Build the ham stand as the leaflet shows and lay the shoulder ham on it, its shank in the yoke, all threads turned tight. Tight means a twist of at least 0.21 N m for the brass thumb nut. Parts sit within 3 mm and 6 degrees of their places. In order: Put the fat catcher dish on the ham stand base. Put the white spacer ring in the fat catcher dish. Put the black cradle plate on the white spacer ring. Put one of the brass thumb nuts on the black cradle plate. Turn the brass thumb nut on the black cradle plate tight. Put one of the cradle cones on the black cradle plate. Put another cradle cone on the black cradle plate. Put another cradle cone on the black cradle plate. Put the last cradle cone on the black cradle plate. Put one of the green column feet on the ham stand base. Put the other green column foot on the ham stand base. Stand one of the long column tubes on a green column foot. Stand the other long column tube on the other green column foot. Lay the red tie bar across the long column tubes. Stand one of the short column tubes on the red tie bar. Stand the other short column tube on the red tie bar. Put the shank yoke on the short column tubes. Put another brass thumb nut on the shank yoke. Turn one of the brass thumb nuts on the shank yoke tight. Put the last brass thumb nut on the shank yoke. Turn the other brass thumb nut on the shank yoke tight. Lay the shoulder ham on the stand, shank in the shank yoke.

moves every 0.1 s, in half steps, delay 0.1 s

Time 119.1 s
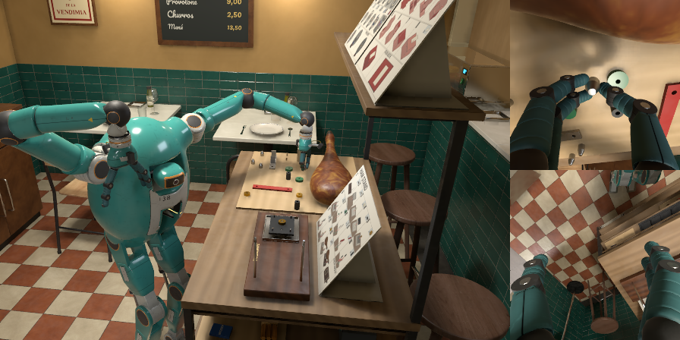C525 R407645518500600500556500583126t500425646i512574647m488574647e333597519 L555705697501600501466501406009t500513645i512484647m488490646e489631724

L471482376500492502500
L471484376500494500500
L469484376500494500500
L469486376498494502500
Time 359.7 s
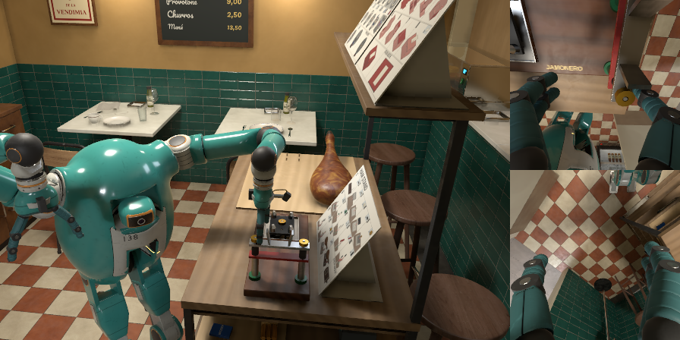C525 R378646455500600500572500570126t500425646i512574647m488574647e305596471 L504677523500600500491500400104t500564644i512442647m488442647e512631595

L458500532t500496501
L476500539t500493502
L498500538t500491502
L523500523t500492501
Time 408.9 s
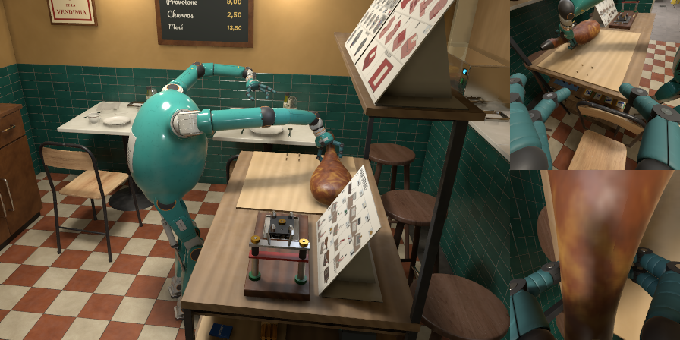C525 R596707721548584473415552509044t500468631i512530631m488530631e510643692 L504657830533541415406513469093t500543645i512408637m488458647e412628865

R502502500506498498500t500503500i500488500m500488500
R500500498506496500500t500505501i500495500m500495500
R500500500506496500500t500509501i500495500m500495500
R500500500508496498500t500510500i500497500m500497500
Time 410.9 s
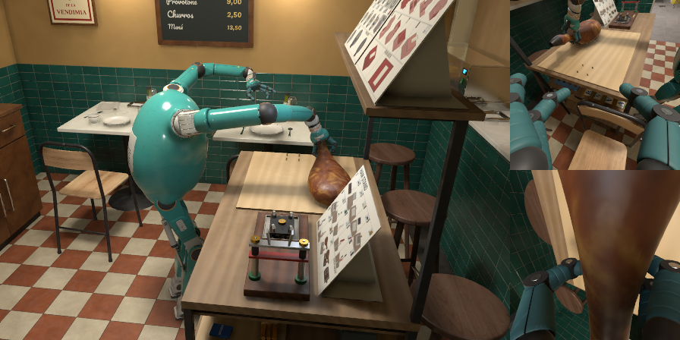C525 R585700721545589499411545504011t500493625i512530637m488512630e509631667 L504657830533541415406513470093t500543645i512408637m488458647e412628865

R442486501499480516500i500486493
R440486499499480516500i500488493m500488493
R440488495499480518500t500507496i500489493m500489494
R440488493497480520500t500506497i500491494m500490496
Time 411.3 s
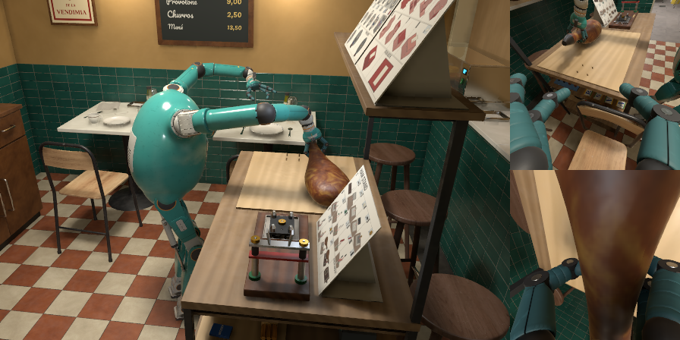C525 R573700721536593504407536489008t500494625i512527636m488509628e507629659 L504657830533541415406513470093t500543645i512408637m488458647e412628865

R440490491497482520500i500492494m500491496
R440490491497482520500t500505498i500494494m500492497
R443490487495482518500t500503498i500496494
R443490485493480518500t500505500i500495493m500492499
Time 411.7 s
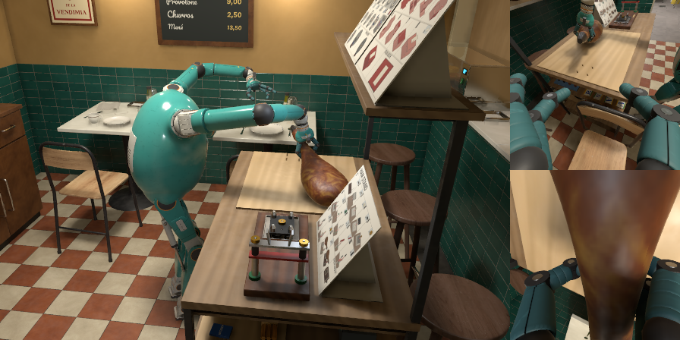C525 R561700719524597507407526475004t500495625i512525634m488507628e505628653 L504657830533541415406513469093t500543645i512408637m488458647e412628865

R443490483493480518500t500503500i500498494m500494499
R445490481493482518500t500501501i500499496m500496500e489486483
R445488477491482518500t500499501i500500497m500498500
R447488475491482518500t500499501i500501497
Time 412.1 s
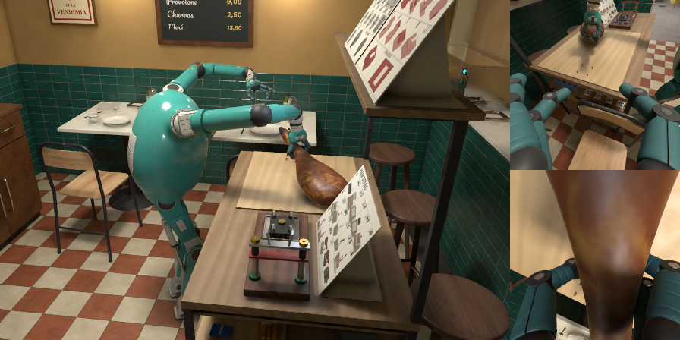C525 R550700715514599507410515460003t500495627i512526633m488506630e502626648 L504657830533541415406513469093t500543645i512408637m488458647e412628865

R447492475491482518500t500499501m500498499
R455490478491484516500t500499500i500500497m500498499
R463488480491486512500t500499500i500500497m500499499
R473488484493490510500t500499500
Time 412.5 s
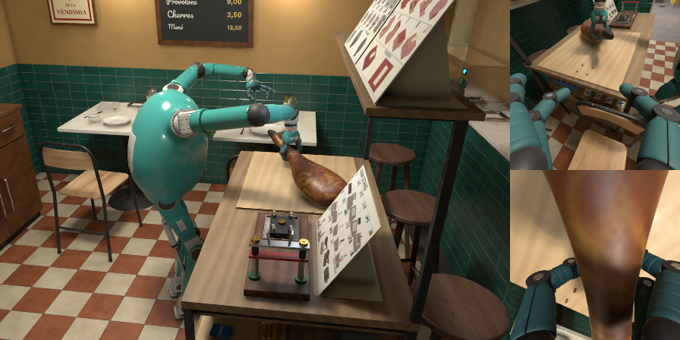C525 R540700710504600503415505448007t500493629i512529633m488506631e500625644 L504658830533541415406513469093t500543645i512408637m488458647e412628865

R481492489494492508500i500499497
R490504495490496501500
R494518502484500495500t500501499
R496526504480500491500
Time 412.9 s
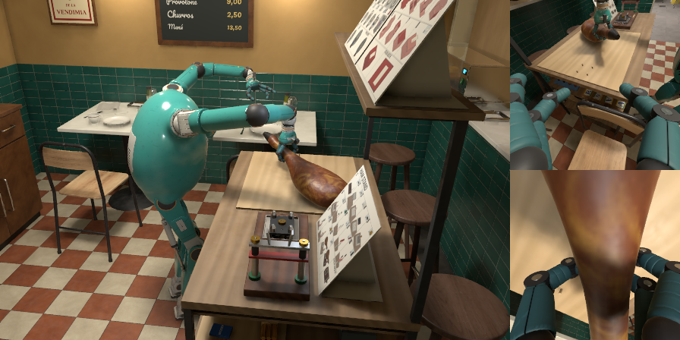C525 R536702708503600498417501444011t500491630i512531633m488507632e501626646 L504657830533541415406513469093t500543645i512408637m488458647e412628865

R498526504481500489500
R498526504481500489500i500497498m500499499
R496532504482500491500
R496524502t500491500i500487500m500510500
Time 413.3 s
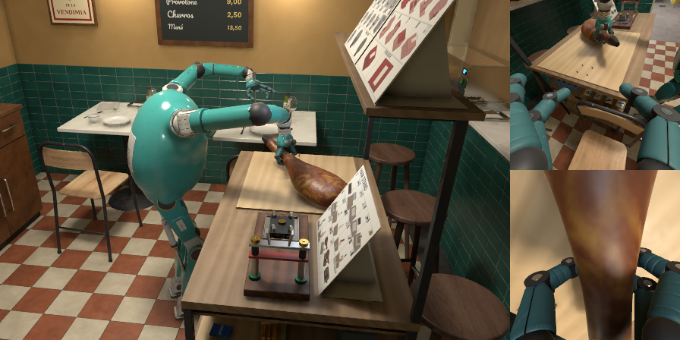C525 R536708709511598485417501444008t500492629i512529631m488506630e504627652 L504657830533541415406513469093t500543645i512408637m488458647e412628865

Ri500487500m500512500
Rm500512500
R500504500m500508500
R500502498498500500500m500505500
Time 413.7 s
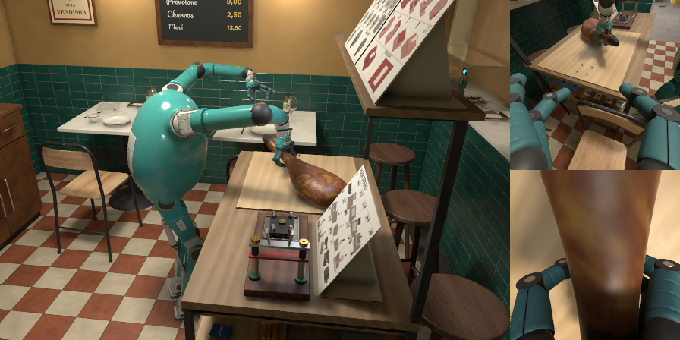C525 R536710709512598482417500444017t500483629i512517631m488517630e505627653 L504658830533541415406513469093t500543645i512408637m488458647e412628865

R501502490
R501504482m500501500e495492490
R503504476500498500500m500499500
R501504478m500496500
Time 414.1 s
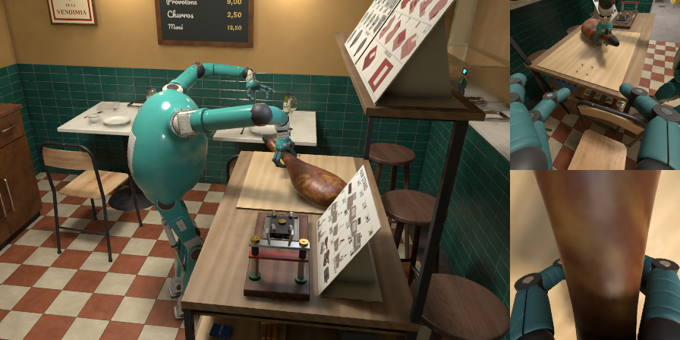C525 R536710707512597482417500444018t500483629i512516631m488521631e504627651 L504658830533541415406513469093t500543645i512408637m488458647e412628865

R501512486500498500500
R500520494m500497500
R500528496m500498500
R500534496
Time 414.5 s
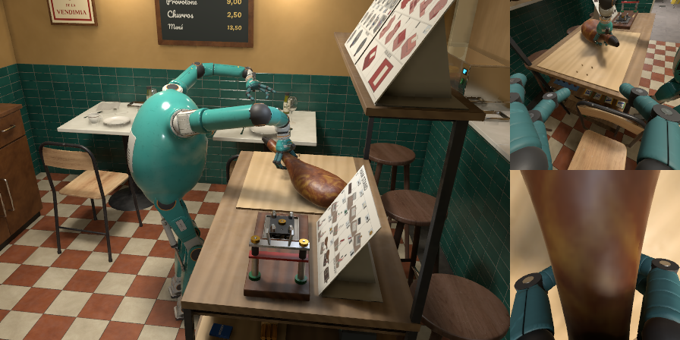C525 R536711705513598482418500443017t500483629i512516631m488517630e503627650 L504657830533541415406513469093t500543645i512408637m488458647e412628865

R500542496
R500548494
R501552488
R503552482
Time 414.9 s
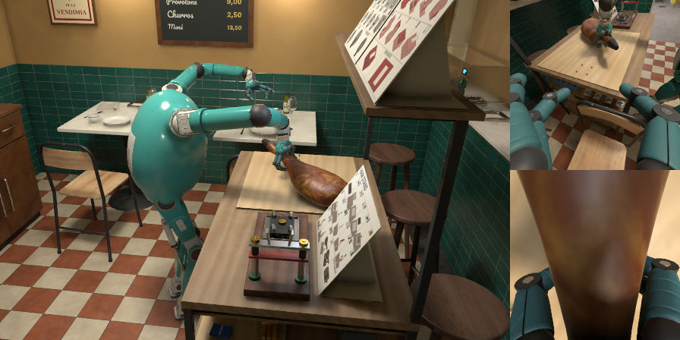C525 R536714707513598484418501442016t500483629i512516631m488516630e504629651 L503658831533541415406513469093t500543645i512408637m488458647e413628865

R499546476496494500500
R496538468496488500500
R488532459498478502500
R483530453500472502500
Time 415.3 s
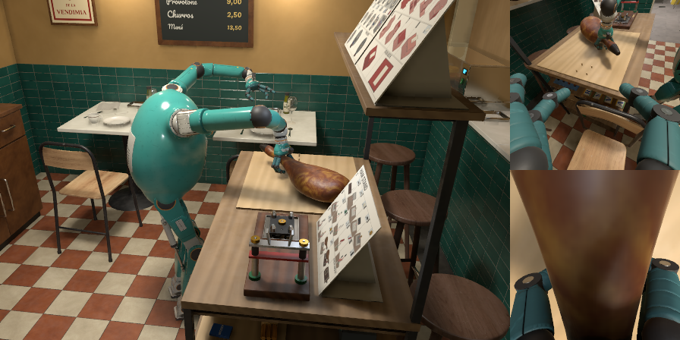C525 R534717706515597482423501437016t500483629i512516631m488516630e504630650 L503658831533541415406513469093t500543645i512408637m488458647e412628865

R479530449500466502500
R479530445500464502500
R483528443500462502500
R485528445500462502500
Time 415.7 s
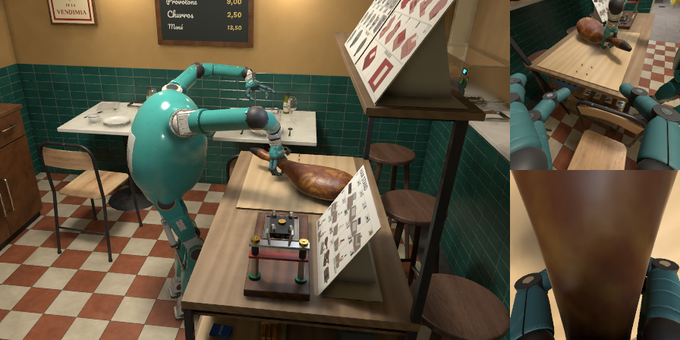C525 R528717699519597486441500419016t500483629i512516631m488516630e499628640 L503658830533541415406513469093t500543645i512408637m488458647e412628865

R489530443500464504500
R493530444500464504500
R497528444500462502500e464498454
R501528446500462502500
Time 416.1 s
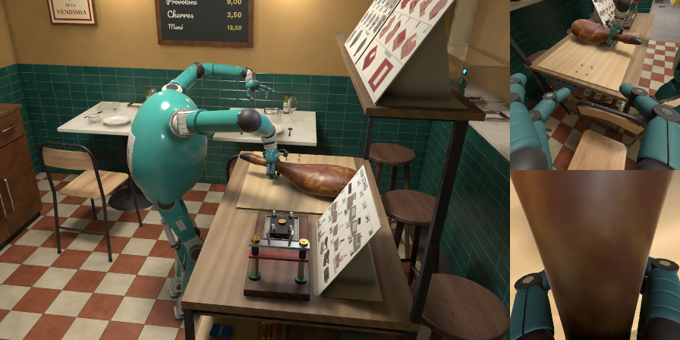C525 R524717690522597492465500406016t500483629i512516631m488516630e491627629 L503657830533540415406513469093t500543645i512408637m488458647e412628865

R505526446500462502500
R509524448500462502500
R511526449500464504500
R515526451500464504500
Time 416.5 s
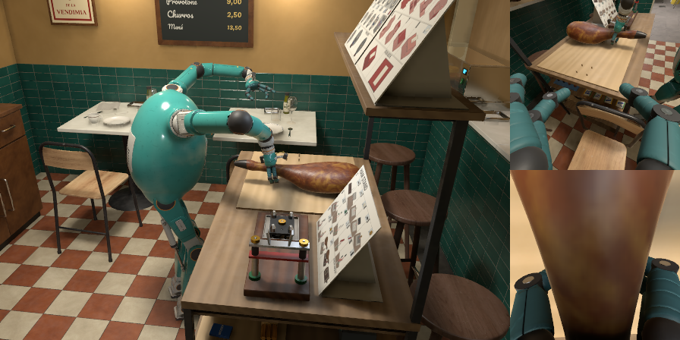C525 R522717682524597498492500400016t500483629i512516631m488516630e483626620 L503657830533541415406513470093t500543645i512408637m488458647e412628865

R519526451500462502500
R521526451500462502500
R523526451498462502500
R526526455500462504500
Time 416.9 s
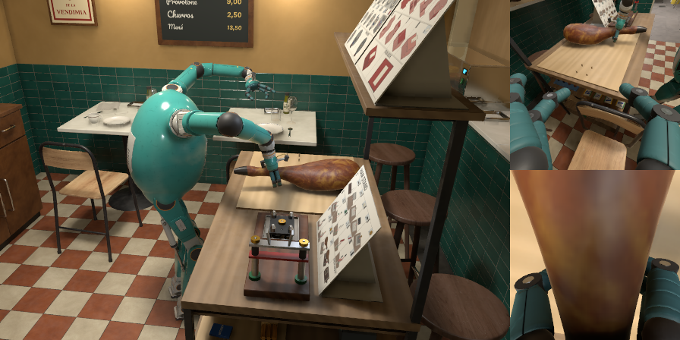C525 R523717673524597504519499402016t500483629i512516631m488516630e474626614 L503657830533541415406513470093t500543645i512408637m488458647e412628865

R528526457500462504500
R530526460500462502500
R532526464498462502500
R534524466498460504500
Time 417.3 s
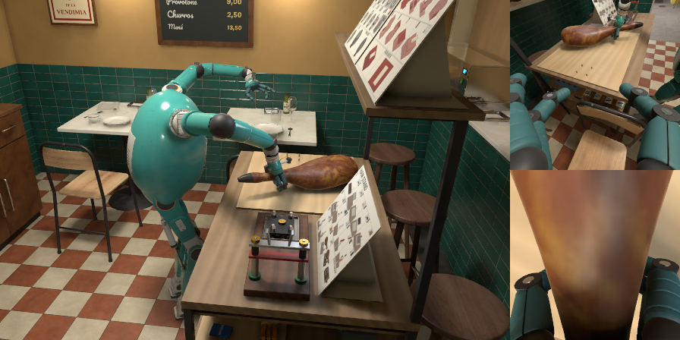C525 R527717665522597510545499411016t500483629i512516631m488516630e469626610 L503657830533541415406513469093t500543645i512408637m488458647e412628865

R536524470500460504500
R538526472500462504500
R539526474498462502500
R541526478498460502500
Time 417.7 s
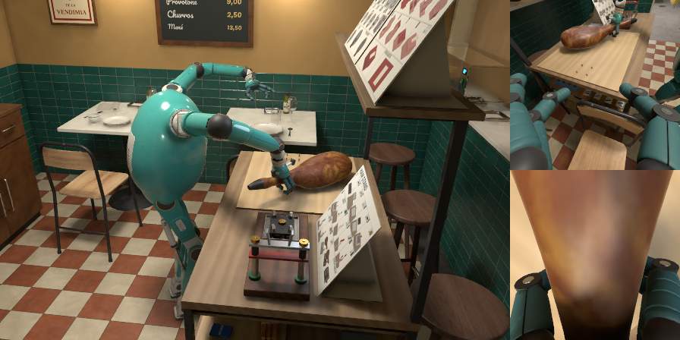C525 R532717658518597515568499427016t500483629i512516631m488516630e469626610 L503657830533541415406513469093t500543645i512408637m488458647e412628865

R541526482498460504500
R541526486498462504500
R541526490498462504500
R538528494498464504500e541510526
